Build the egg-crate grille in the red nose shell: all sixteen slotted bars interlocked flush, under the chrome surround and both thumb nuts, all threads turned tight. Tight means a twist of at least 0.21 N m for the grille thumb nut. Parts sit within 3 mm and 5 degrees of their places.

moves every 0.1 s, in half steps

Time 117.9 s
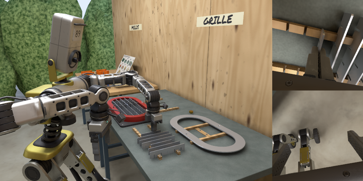C515 R469607427500600500483500402110e412553383 L523638517500600500538500407002e494571583

L500462502
L496438507e496466507
L493426521e491460521
L482440553e477466554
L471464584
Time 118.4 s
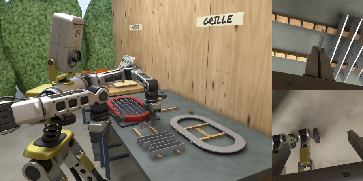C515 R469607427500600500483500402110e412553383 L521623523501600500538500407002e492563589

L465482599
L464492603
L464500603
L464502603
L464500603
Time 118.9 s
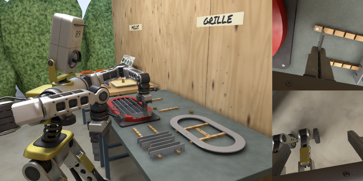C515 R469607427500600500483500402110e412553383 L511620550500600500538499407002e476565614

L464500603
L464500603
L464500603
L464500603
L464500603
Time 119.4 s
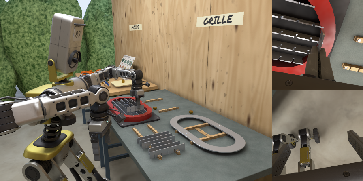C515 R469607427500600500483500402110e412553383 L501620579500600500538499407002e452570631

L464500603
L464502603
L465500601
L467500601
L466500603e423524503
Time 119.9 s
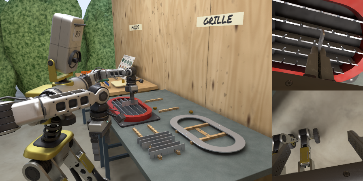C515 R469607427500600500483500402110e412553383 L491620606500600500538499407002e427576638

L464500603e433524499
L465500601e439518496
L464500603e448514494
L464500603
L465502601e460490495
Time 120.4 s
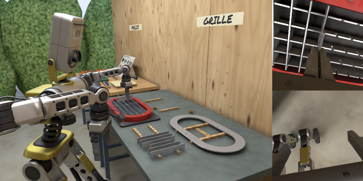C515 R469607427500600500483500402110e412553383 L481620634500600499538499407002e411580636

L464502603e472490496
L467500601
L468508595
L471518584
L481524557
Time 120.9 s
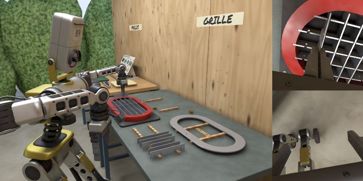C515 R469607427500600500483500402110e412552383 L472623661500600499538499407002e405578636

L491526531
L499516512
hold
hold
L500500498
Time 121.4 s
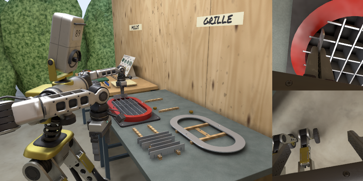C515 R469607427500600500483500402110e412552383 L471626665500600500538500407002e405578636

hold
L500506500
L502512500
L500518500
L500520498e500508500
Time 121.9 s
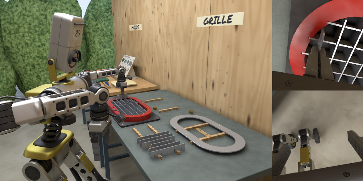C515 R469607427500600500483500402110e412552383 L471629665500600500538500407002e405578636

L500520498e500508500
L500520500e500504500
L500520500e500502500
L500520500e500502500
L500518500e500502500
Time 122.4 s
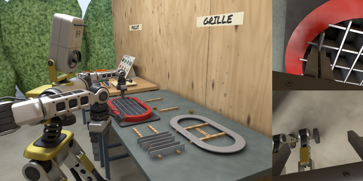C515 R469607427500600500483500402110e412553383 L471634665500600500538500407002e405580635

L500514500e502500500
Le502500500
L500502500
hold
hold
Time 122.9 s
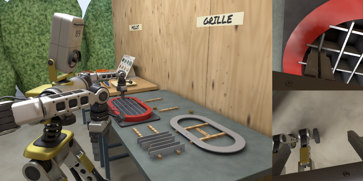C515 R469607427500600500483500402110e412553383 L471636665500600500538500407002e405580635

L500502500500500500511
hold
hold
hold
L500496500
L500480500
